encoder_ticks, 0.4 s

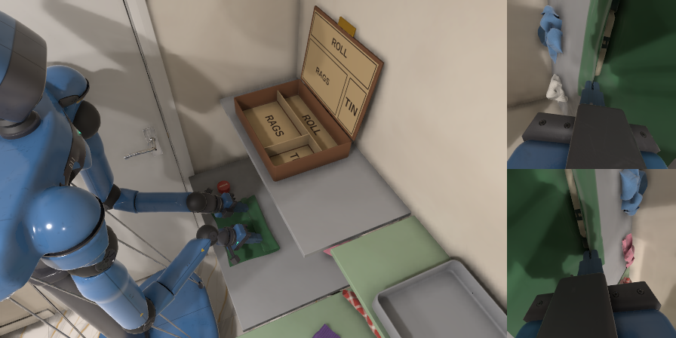R joints -37 -8 98 -38 -51 -39, 497 -35 33, 79 0 -62, 62 0 79, 2. L joints -22 -14 103 -26 -42 -56, 498 115 32, 79 0 -62, -62 0 -79, 2. Torso joints 670. Base. Camera 303 -669 1196, 20 63 -75, 93 -36 -5
1629,1954,3163,1621,1470,1600,2,1794,1884,3224,1750,1568,1413,2,670,0,0,2048

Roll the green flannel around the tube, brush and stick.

1629,1954,3163,1621,1470,1600,18,1794,1884,3224,1749,1569,1414,20,670,0,0,2048
